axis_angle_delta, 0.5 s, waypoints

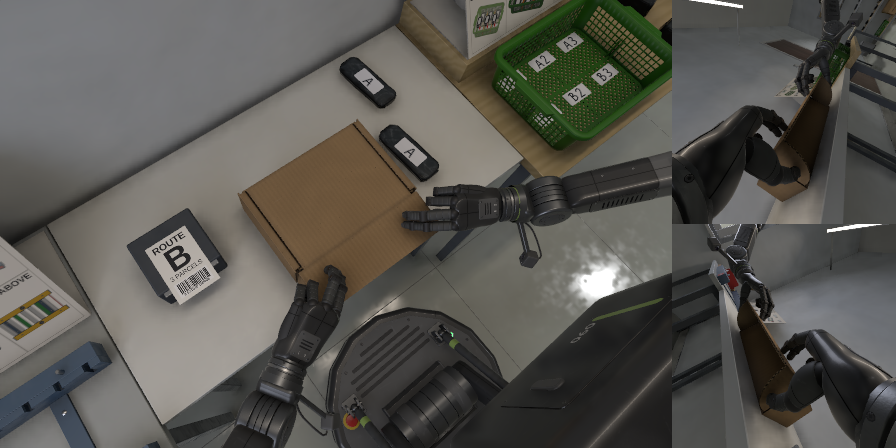R 326 -103 64, 65 50 -57, 5 72 69, 66, tips 15 5 124, 23 88 125, 6 85 125, -9 41 64, -21 39 58. L 331 119 65, 63 -52 -57, -2 72 -69, 59, tips 14 -10 125, 23 -86 125, 6 -82 126, -10 -41 64, -21 -39 58. Base. Camera 212 226 812, 24 -25 -94, -62 -79 5

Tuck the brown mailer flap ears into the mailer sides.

right position: 0.1 0.6 -0.3; rotation: -0.69 0.72 -0.11 0.3; gripper: 6.4; thumb: 0.1 0.1 0.0; index: 0.0 -0.2 0.0; middle: 0.0 0.0 0.0; ring: 0.0 0.0 -0.1; little: -0.1 0.0 -0.1
left position: 0.0 -0.6 -0.3; rotation: 0.79 0.59 0.14 0.4; gripper: 5.7; thumb: 0.1 -0.1 0.0; index: 0.0 0.3 0.0; middle: 0.0 0.0 0.0; ring: 0.0 0.0 0.0; little: 0.1 0.0 -0.1
base: 0.0 0.0 0.0
